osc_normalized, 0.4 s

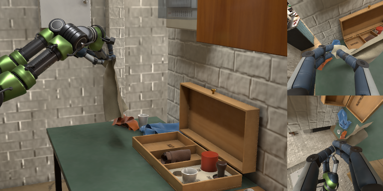R 511 9 409, 61 50 -62, -47 -40 -79, 0, tips 0 -3 145, 12 2 146, -12 2 147. L 527 175 365, 87 -12 -49, -31 -89 -33, 8, tips 0 12 144, 12 -13 146, -12 -14 147. Base. Camera 109 -1396 586, 35 91 -23, 93 -36 0

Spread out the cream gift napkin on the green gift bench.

[0.005, -0.096, 0.035, 0.000, 0.000, 0.000, 1.00, 0.000, 0.000, 0.000, 0.000, 0.000, 0.000, 0.000, 0.000, 0.000, -0.041, -0.015, -0.058, -0.360, 0.076, 0.245, 0.35, 0.000, 0.038, 0.001, 0.000, -0.036, -0.002, 0.000, -0.022, -0.002, 0.000, 0.000, 0.000]
